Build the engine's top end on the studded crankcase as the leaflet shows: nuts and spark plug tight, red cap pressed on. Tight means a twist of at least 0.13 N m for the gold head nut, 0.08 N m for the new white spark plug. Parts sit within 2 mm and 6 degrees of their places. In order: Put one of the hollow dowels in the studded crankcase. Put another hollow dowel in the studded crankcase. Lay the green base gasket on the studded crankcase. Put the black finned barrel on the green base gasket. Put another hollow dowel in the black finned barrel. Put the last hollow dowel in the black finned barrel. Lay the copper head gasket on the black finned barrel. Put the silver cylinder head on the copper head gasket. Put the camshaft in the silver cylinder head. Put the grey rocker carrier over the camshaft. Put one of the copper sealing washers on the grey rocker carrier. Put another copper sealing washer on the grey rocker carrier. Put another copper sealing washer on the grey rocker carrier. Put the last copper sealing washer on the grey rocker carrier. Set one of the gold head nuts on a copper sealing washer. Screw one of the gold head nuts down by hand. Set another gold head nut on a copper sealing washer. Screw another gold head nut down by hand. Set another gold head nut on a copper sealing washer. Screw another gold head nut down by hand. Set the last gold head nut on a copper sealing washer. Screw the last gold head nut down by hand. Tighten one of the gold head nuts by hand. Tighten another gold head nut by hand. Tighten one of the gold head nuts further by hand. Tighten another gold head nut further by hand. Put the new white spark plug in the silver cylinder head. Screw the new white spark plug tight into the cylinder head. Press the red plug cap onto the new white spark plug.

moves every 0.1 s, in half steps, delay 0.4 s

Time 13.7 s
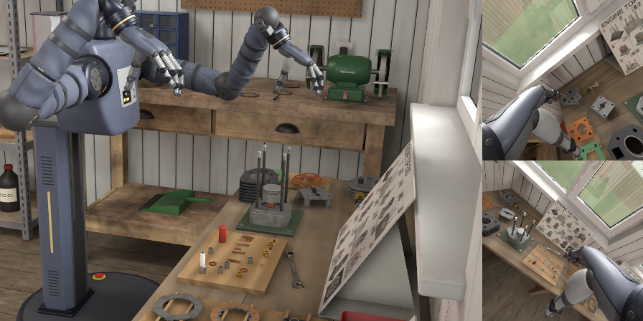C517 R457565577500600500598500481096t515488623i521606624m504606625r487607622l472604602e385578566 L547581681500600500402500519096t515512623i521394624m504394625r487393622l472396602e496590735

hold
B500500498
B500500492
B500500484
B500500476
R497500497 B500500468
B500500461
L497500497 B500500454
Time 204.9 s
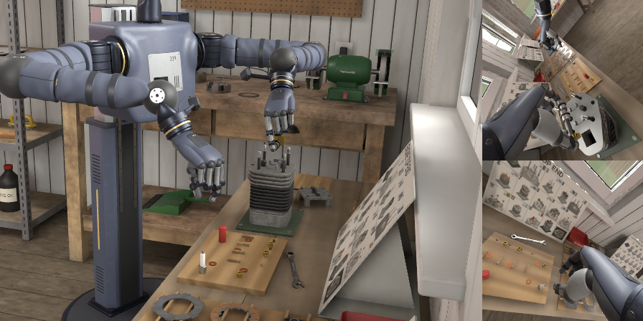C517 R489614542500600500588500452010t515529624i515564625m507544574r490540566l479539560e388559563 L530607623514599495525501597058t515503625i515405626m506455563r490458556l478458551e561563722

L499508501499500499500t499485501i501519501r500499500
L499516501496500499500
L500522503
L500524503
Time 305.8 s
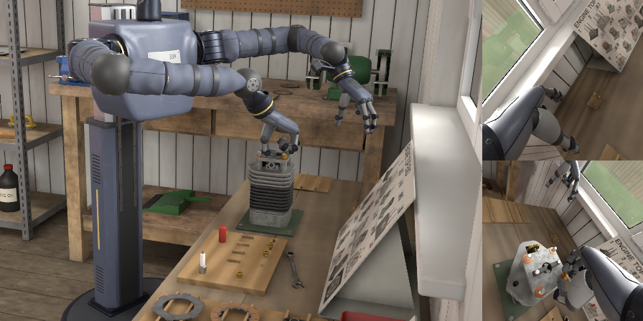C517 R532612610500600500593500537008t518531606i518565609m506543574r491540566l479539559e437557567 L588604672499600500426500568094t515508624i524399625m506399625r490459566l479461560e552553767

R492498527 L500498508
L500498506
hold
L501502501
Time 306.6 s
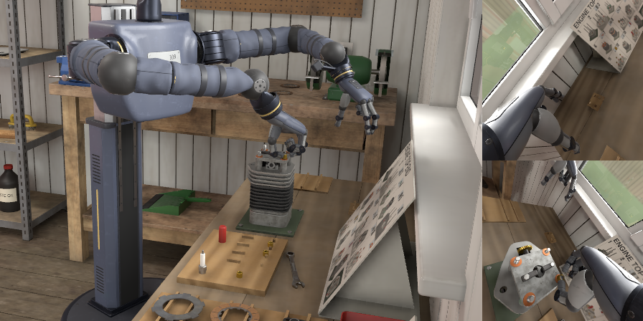C517 R536613609500600500594500535008t517530607i518562607m506543574r491540566l479539559e441556569 L588605671499600500426499568094t515508624i524399625m506399625r490459566l479461560e552553766

R468498506t502503498
R468500485
R492500476t499499501
R507500474 L499498499
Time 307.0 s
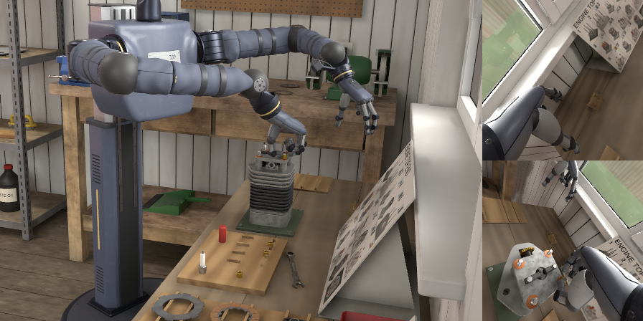C517 R535613612501600500594499535007t518531606i518562607m506543574r491540566l479539559e441556569 L588605671499600500426499568094t515508624i524399625m506399625r490459566l479461560e552553766

R508500461
R519500461i499500500 L501502496
R538502473i499497499
R532502507i500497499
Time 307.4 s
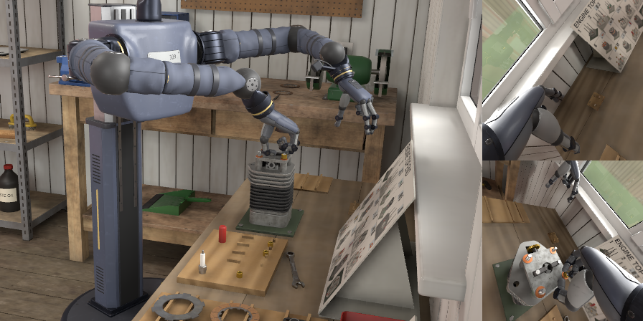C517 R532613610500600500593500536006t518532606i518563608m506543574r491540566l479539559e437556567 L588604672499600500426500568094t515508624i524399625m506399625r490459566l479461560e552553767

R507498525i500499500
R492498533e501488501 L502498507
R493498534
R487500526t504502499 L499500501
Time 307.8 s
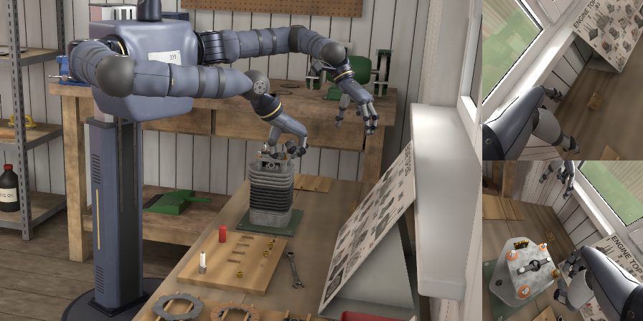C517 R537613606500600500594500535007t517531606i518563608m506543574r491540566l479539559e441557569 L588605670499600500427499568094t515508624i524399625m506399625r490459566l479461560e552553766

R466500507 L502502504
R468500488
R492498476
R507500471t499500500 L498498496
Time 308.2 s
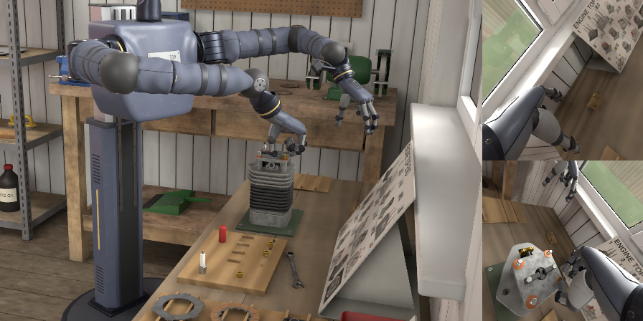C517 R535613611500600500594499535008t517530607i518563608m506543574r491540566l479539559e441556569 L588604670499600500427499568094t515508624i524399625m506399625r490459566l479461560e552553766

R508502461
R518502462 L501502496
R537502474i499496499 L500502492
R533502508i500497499 L497500492
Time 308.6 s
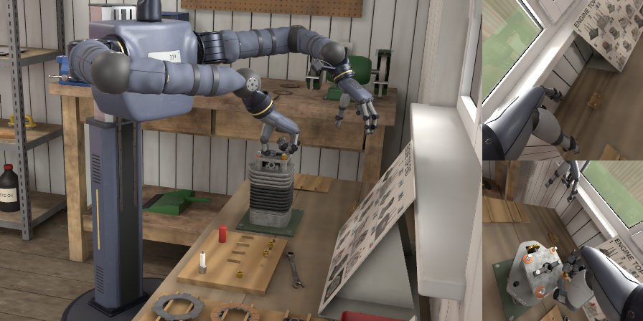C517 R532612610500600500593499536007t518532606i518564608m506543574r491540566l479539559e437556567 L588604672499600500426500568094t515508624i524399625m506399625r490459566l479461560e552553767

R507498525e513492506
R492498533i500500499e501488501 L502498507
R492498536t502500500
R480500528t507500500
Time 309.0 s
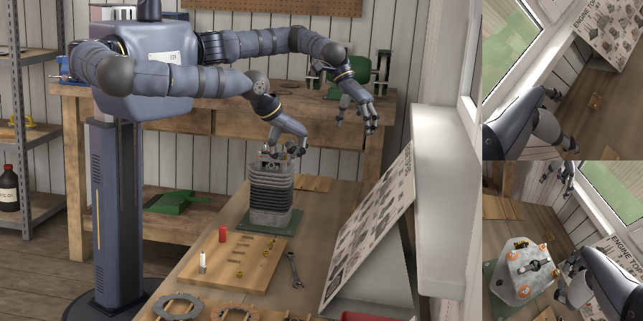C517 R537613606500600500594500535007t517531606i518563608m506543574r491540566l479539559e441557569 L588605670499600500426499568094t515508624i524399625m506399625r490459566l479461560e552553766

R458500516t508501499 L497498506
R466496499t509501499i500500501
R493498481t502500500
R508502470t500500501 L500500494
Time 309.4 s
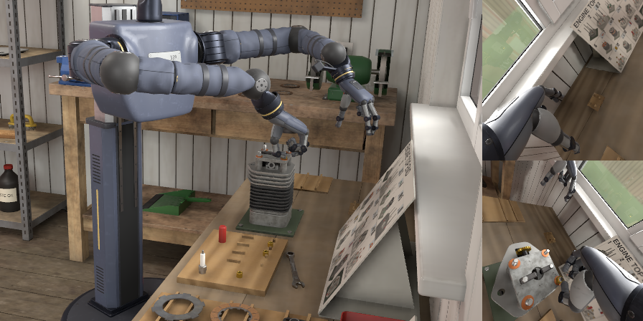C517 R535613610500600500594500535008t512530607i518563607m506543574r491540566l479539559e441556569 L589605670499600500427499568094t515508624i524399625m506399625r490459566l479461560e552553766

R508504461t498500500 L501502493
R518504462
R541504470
R543502479i498502501 L502504489
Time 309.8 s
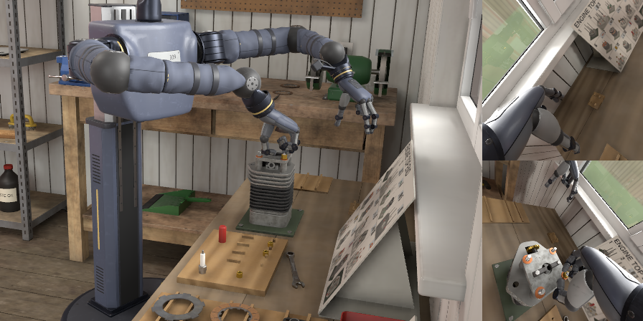C517 R532612610500600500593499536007t519531607i519562607m506543574r491540566l479539559e437556567 L588604672499600500426500568094t515508624i524399625m506399625r490459566l479461560e552553767

R517502496e513488506
R493502526e501488501
R491496537 L498496509
R489496530t504500500
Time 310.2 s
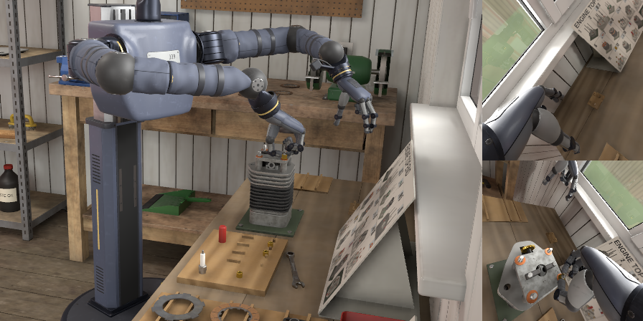C517 R537612607500600499594500535007t517531607i518562608m506543574r491540566l479539559e441557569 L588605671499600500426500568094t515508624i524399625m506399625r490459566l479461560e552553766

R482498514 L500498506
R483500504t512500499
R495498490t506501499
R501500487t501500500
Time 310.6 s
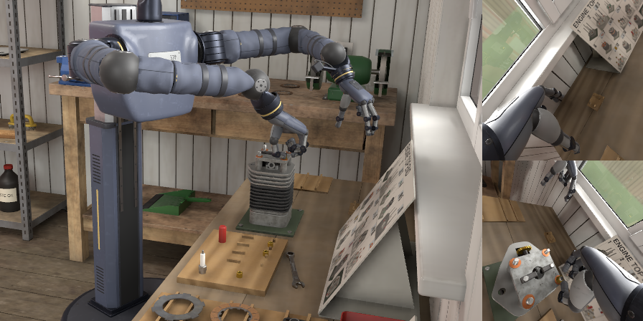C517 R536613609501600499594500534007t509531607i518563608m506543574r491540566l479539559e441555569 L589605670499600500427499568094t515508624i524399625m506399625r490459566l479461560e552553766

Rt498500500 L500500494
hold
hold
hold
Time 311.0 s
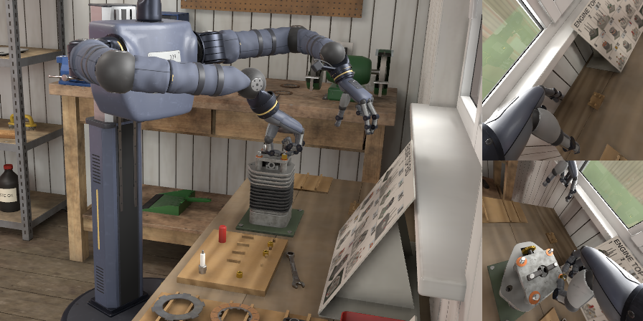C517 R534613609500600500594500535007t520531606i518563608m506543574r491540566l479539559e439556568 L588605672499600500426499568094t515508624i524399625m506399625r490459566l479461560e552553767

R500482500t500497500i500503500
R498468496
R490476475500506500500
R482494454500510500500
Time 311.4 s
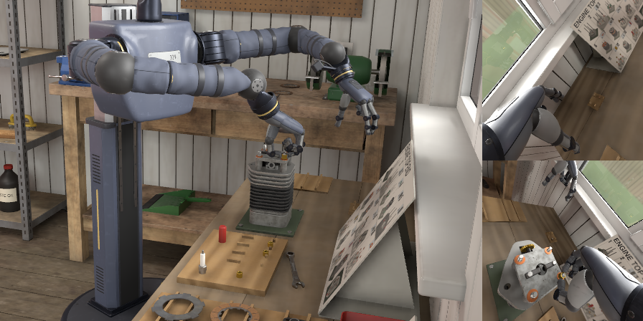C517 R534613609500600500594500535007t518531606i518563608m506543574r491540566l479539559e439556568 L588605671499600500426499568094t515508624i524399625m506399625r490459566l479461560e552553766

R475520432500514500500e458508484
R470542417500518500500e451514483
R467550411500520500500e450518484
R468550412500520500500
